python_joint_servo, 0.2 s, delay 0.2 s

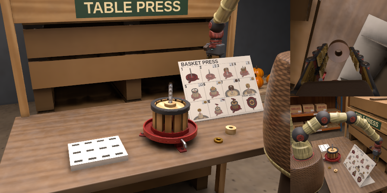R joints 8 57 25 52 -1 45 62, 777 -100 144, 2 -1 -100, -93 -36 -1, 56. Torso joints 421. Base. Camera -473 778 526, 89 -33 -32, -35 -94 -2
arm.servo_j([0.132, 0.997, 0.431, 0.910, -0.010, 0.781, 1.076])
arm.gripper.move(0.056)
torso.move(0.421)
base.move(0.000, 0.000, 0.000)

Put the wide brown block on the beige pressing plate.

arm.servo_j([0.060, 0.821, 0.441, 1.025, -0.003, 0.839, 1.135])
arm.gripper.move(0.047)
